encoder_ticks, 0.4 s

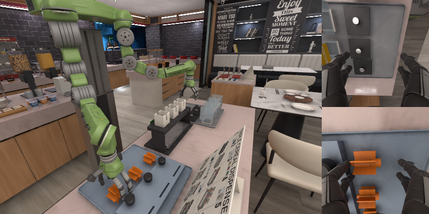R joints 23 -5 45 45 148 103 -55, 470 -360 34, 0 1 -100, -100 1 0, 107, tips 19 -62 146, 18 61 147, -18 61 147, -18 -62 147. L joints 41 2 49 50 45 -127 4, 437 503 149, 0 0 -100, -100 0 0, 118, tips 18 66 147, 18 -67 147, -18 -67 147, -18 67 147. Torso joints 793. Base. Camera 863 -608 559, -50 77 -39, 85 53 -3
2309,1991,2563,2562,3732,3223,1424,107,19,-62,146,18,61,147,-18,61,147,-18,-62,147,2512,2076,2610,2615,2561,605,2095,118,18,66,147,18,-67,147,-18,-67,147,-18,67,147,793,0,0,2048

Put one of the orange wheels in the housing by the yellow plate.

2307,2005,2555,2553,3734,3220,1428,76,19,-48,146,18,42,147,-18,43,147,-18,-43,147,2512,2076,2610,2615,2561,605,2095,118,18,67,147,18,-67,147,-18,-67,147,-18,67,147,793,0,0,2048
